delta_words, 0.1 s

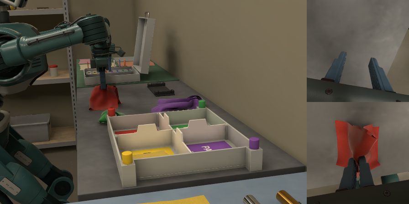R -218 310 1484, 0 100 1, 20 1 -98, 8. L -245 281 1724, -2 100 0, -98 -2 -19, 44. Base. Camera 401, -1 25 97, 100 4 0

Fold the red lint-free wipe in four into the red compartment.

R up 3 tipaway 0 close 3 L right 0 B500500500
